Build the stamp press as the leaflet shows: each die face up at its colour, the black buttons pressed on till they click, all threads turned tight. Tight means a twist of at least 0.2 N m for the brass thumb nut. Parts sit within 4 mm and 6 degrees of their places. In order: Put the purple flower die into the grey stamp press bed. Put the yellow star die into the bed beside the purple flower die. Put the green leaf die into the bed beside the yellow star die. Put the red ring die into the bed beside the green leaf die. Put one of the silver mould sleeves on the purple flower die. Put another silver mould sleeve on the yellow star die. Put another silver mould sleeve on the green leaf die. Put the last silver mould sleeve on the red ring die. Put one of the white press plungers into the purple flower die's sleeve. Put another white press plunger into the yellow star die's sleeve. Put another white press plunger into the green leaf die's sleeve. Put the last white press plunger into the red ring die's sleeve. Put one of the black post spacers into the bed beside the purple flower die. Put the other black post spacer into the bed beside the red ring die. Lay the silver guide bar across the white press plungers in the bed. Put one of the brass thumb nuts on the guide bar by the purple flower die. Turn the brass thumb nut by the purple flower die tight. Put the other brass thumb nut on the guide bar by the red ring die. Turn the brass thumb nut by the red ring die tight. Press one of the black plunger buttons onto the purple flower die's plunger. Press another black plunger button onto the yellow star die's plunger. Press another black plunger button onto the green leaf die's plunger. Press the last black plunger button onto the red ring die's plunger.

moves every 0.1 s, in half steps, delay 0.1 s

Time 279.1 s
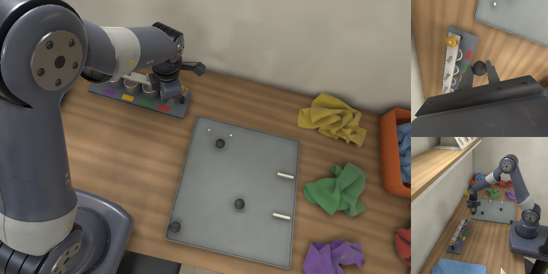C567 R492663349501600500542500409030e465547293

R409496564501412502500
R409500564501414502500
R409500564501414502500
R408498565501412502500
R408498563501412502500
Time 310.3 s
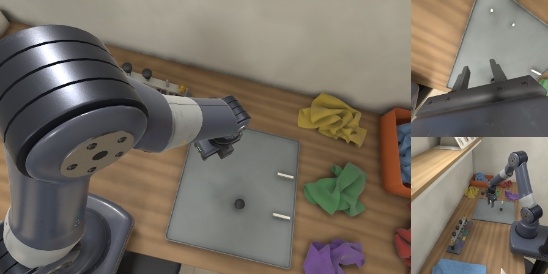C567 R532669301500600501587500549048e486547271

R572560404
R572572409
R564572415
R545560439
R526540467
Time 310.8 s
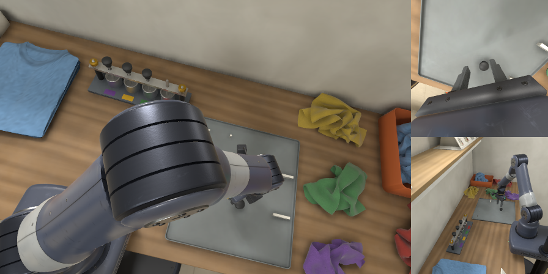C567 R550686276499600500587501549048e505558264

R512520487
hold
hold
hold
hold
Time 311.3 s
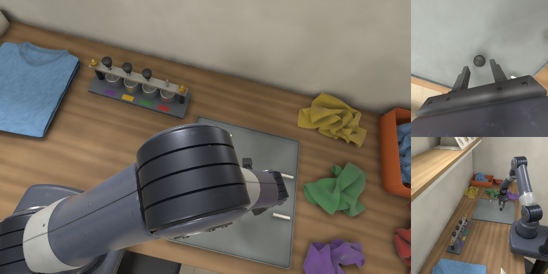C567 R553690274500600500587500549048e507560263

hold
hold
R496500502
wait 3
R499508498
R499518498
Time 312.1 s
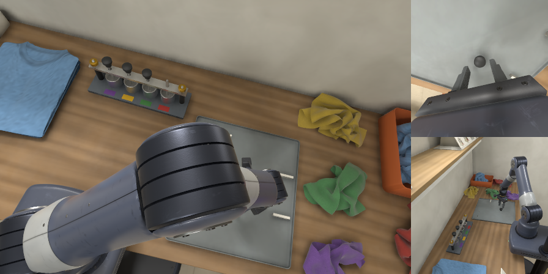C567 R552690274500600500587500549048e507561263

R499532498
R499542498
R499536498
R499524498
hold
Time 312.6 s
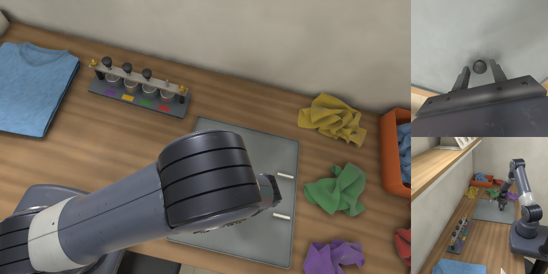C567 R552699274500600500587500549048e512566264

R498502501
hold
R498500501500500500474
hold
hold
hold
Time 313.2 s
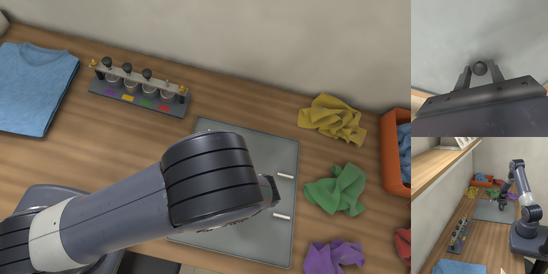C567 R552700274500600500587500549033e513567265

hold
R499498498
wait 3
R498484501
R497466504
R487440518
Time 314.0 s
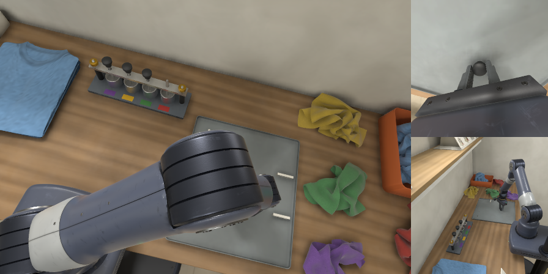C567 R552697274500600500587500549031e510564264

R474418538
R460406566
R445406589
R437408600
R435412601
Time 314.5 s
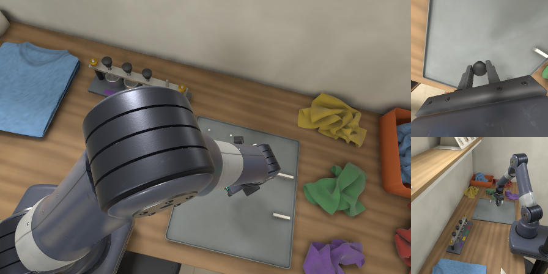C567 R542674290500600499587500549031e490549270

R437432600
R436454603
R437480602501502502500
R438494603
R437500602
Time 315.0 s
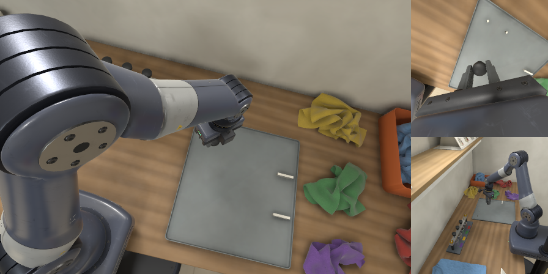C567 R526661315500600499587500549031e478545276

R438500603
R436502603
R437502602
R439500601
R438500599
